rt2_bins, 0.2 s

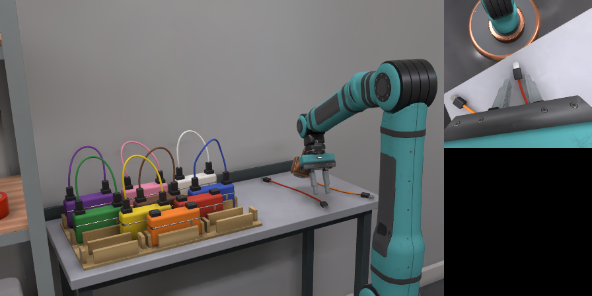R 416 -210 48, -37 27 -89, 59 81 0, 30. Base. Camera -441 1145 645, 67 -69 -27, -72 -69 -3

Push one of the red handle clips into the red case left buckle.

0 123 132 115 128 128 128 186 128 128 128
